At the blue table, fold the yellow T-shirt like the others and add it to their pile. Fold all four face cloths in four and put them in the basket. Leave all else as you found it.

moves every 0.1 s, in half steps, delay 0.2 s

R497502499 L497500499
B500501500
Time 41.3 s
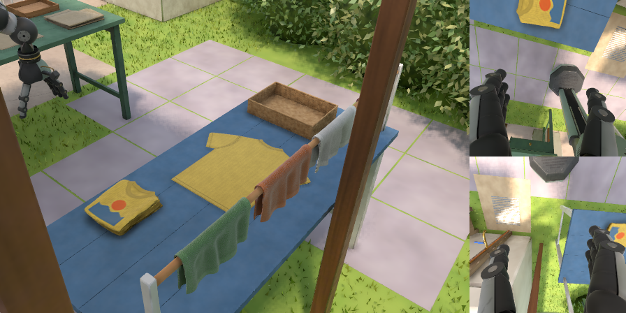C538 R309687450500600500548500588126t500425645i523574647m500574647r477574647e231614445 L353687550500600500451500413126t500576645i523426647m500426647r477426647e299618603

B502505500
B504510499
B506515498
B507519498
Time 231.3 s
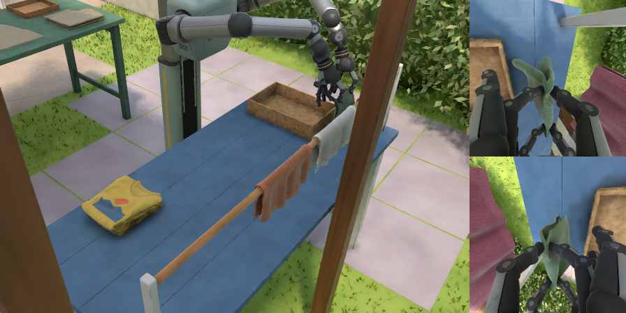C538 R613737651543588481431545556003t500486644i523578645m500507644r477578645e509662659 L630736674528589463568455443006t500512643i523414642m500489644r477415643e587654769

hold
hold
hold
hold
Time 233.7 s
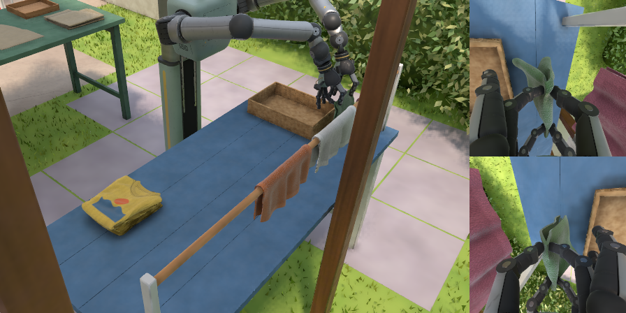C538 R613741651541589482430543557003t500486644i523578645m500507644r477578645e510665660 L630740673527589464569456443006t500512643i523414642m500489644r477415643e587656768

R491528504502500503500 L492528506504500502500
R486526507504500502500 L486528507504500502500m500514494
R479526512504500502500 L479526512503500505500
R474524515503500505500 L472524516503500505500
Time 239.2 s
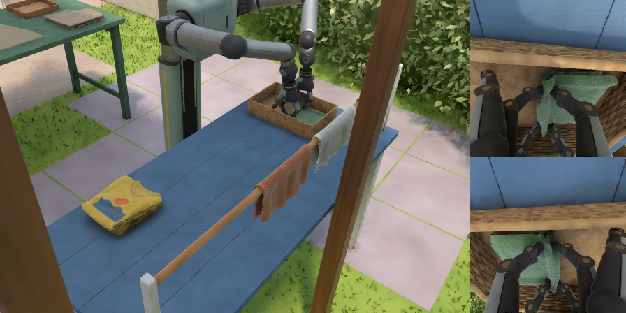C538 R571776682513599503421509561013t500484645i523599633m500515647r477599632e503678645 L588775705500599486579491440010t500514644i523408638m500486646r477408638e593668779

R492500506504498502500t500499500m500501500 L491500504503500505500t500506501m500497501r500493494
R490500507505498504500t500496500m500504500 L491500504503500505500t500507500m500495500r500496496
R490500507503500505500t500498500m500501500 L491500504503500505500t500501500m500499500r500499498
R492500506503500505500t500495500m500504500 L492500506503500505500t500503500m500497500
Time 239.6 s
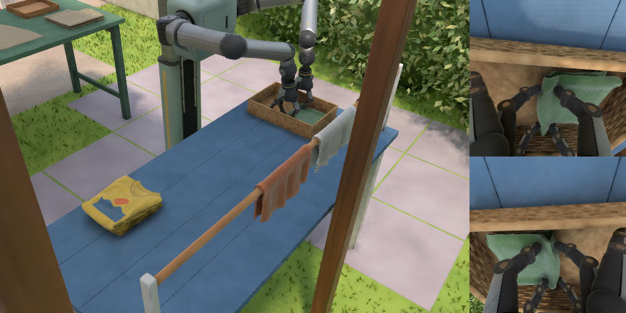C538 R569776683511599505421506561020t500480645i523601630m500518647r477602630e502678645 L586775706498599488579494439022t500521645i523398630m500481647r477398629e593668779

R492500506503500505500t500498500m500501500 L492500506503500505500t500501500m500499500
R492500506503500505500t500496500m500504500 L492500506503500505500t500504500m500495500r500499500
R492498506503500505500t500499500m500501500 L492498506t500501500m500499500r500501501
R493496505t500496500m500504500 L493496505503500501500t500504500m500496500r500500501
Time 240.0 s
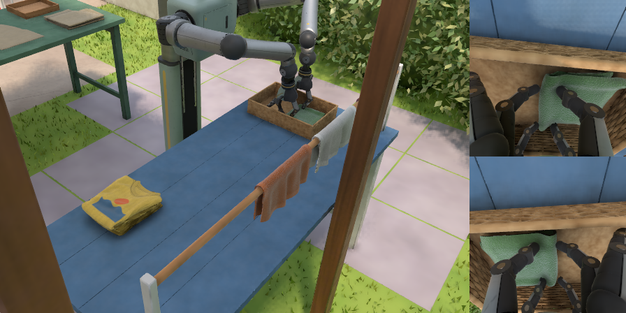C538 R568776685507599508421501561028t500476645i523602630m500522647r477602630e503678645 L585775707494599491580499439029t500524645i523397629m500478647r477397628e593668779

R497490502500500500500t500499500m500501500 L497492502t500501500m500499500
R497482499499500498500t500495500m500504500 L499482498t500504500m500496500
R497472499498500497500t500493500m500507500 L500472500499500498500t500506500m500494500e496478505
R497460499496500498500 L498462501498500497500
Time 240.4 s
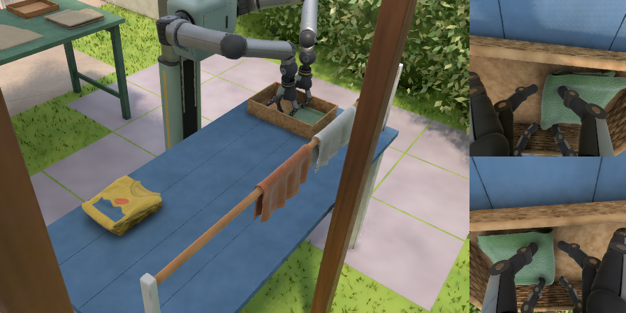C538 R567774685507599508421500561032t500474645i523602630m500524647r477602630e502677645 L584772707494599492580500439033t500526645i523397629m500476647r477397629e593666779

R498450497496500498500 L498456501497500495500
R497444495496500498500 L500448500
R497438492495500496500 L502442499499500496500
R496438491e485444503 L503444498498500494500
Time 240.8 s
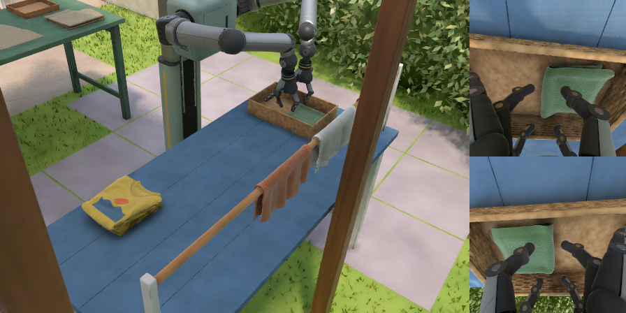C538 R567763684509600505421504561044t500468645i523602630m500530647r477602630e501670644 L585763707496599490579497439044t500531645i523397629m500470647r477398629e592660782

R495438486496500498500e482436505 L503442498498500494500
R494440485495500496500e481450501 L504442499498500494500
R495440482495502496500e479458498 L508442497497500495500
R494442477495500496500e475448503 L509444496498500497500
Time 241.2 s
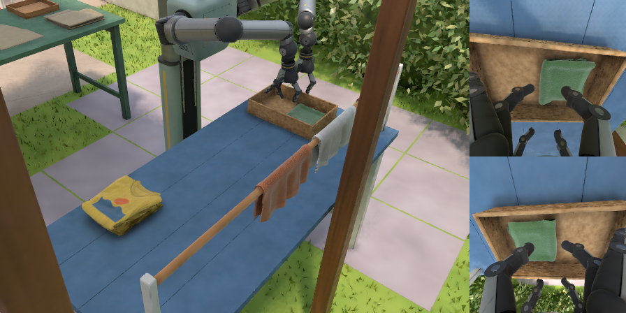C538 R567749681511599502421508561045t500468645i523602630m500531647r477602630e497659644 L586750707501599488579492439044t500532645i523397629m500470647r477398629e590653785

R495446475496500498500e475446505 L511444495499500496500
R495448472498500497500 L512446497498500494500
R494456473498500497500 L512454497
R495466475496500498500 L511464495498500497500
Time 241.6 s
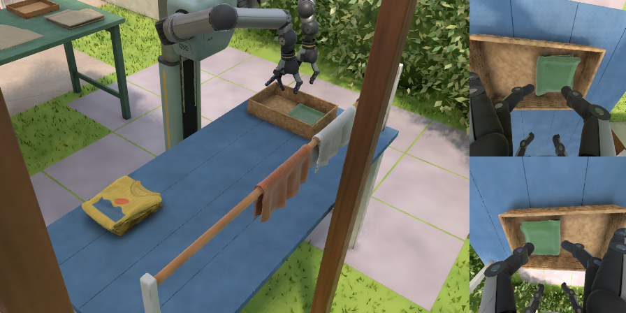C538 R566737676514599499421511561045t500468645i523602630m500531647r477602630e491648645 L589738706504599487579489440044t500532645i523397629m500470647r477398629e587647787

R496474481 L511472495
R497482488499500498500 L509482499
R497492492 L504490499
L500496500501500497500
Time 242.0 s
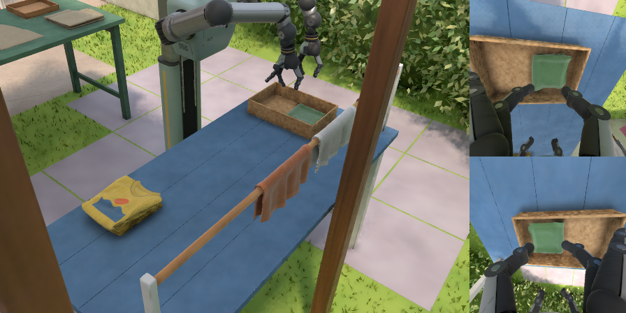C538 R565731671515599498421513560045t500468645i523602630m500531647r477602630e488645644 L591731705505599486579487440044t500532645i523397629m500470647r477398629e586645788

R497500499
hold
R498500501
hold
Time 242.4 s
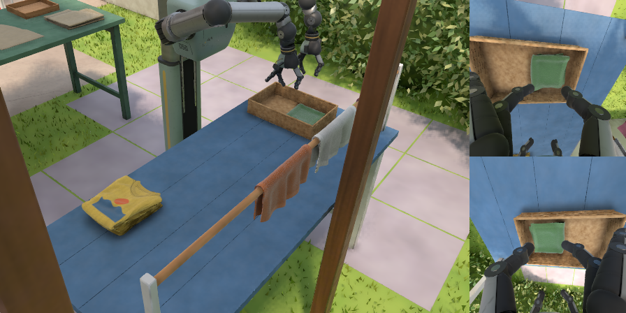C538 R565730671515599498422513560045t500468645i523602630m500531647r477602630e488645643 L591730705506599486579486440044t500532645i523397629m500470647r477398629e586644788

B501496500
B503489500
B505481500
B507473500
B509465500
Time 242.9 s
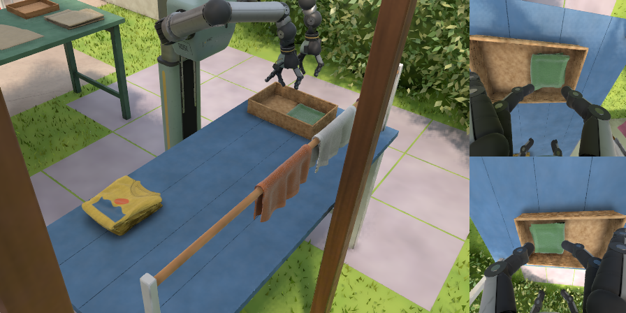C538 R564730667515599498421514560045t500468645i523602630m500531647r477602630e486645639 L590730701506599486579486440044t500532645i523397629m500470647r477398629e584644784

B510459500
B512453500
B513448500
B515443500
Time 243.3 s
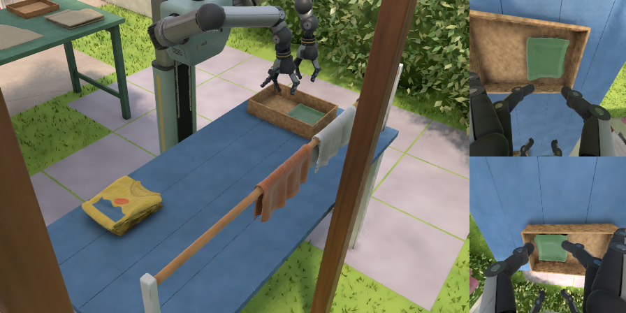C538 R557730653515599498422513561045t500468645i523602630m500531647r477602630e479645623 L584730687506599486579486440044t500532645i523397629m500470647r477398629e577644767

B515440500
L497500499 B517436499
B517433499
B518431500
